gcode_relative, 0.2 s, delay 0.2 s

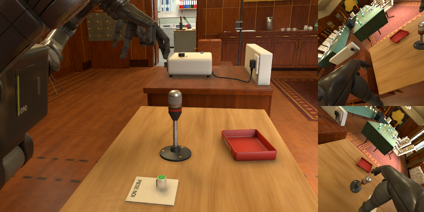R 436 29 1096, 0 0 -100, 100 0 0, 96, tips 15 -12 123, 23 106 124, 6 106 125, -10 40 66, -21 39 60. L 356 360 1098, 0 0 -100, -100 0 0, 96, tips 15 12 123, 23 -106 124, 6 -106 125, -10 -40 72, -22 -37 71. Base. Camera 486 -734 1187, -2 95 -30, 100 1 -3

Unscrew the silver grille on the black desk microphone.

T1 G91 G1 X0.8 Y-6.0 Z-0.4 A0.0 B0.0 C0.0 S91.3
T1 M100 (thumb) 0.1 6.7 0.9
T1 M100 (index) -0.1 -10.1 1.0
T1 M100 (middle) 0.4 -7.0 0.0
T2 G91 G1 X0.0 Y0.0 Z0.0 A0.0 B0.0 C0.0 S91.2
T2 M100 (thumb) 0.0 -6.7 0.9
T2 M100 (index) -0.1 10.1 1.0
T2 M100 (middle) 0.4 7.0 0.0
T2 M100 (little) 0.2 -0.5 -1.6
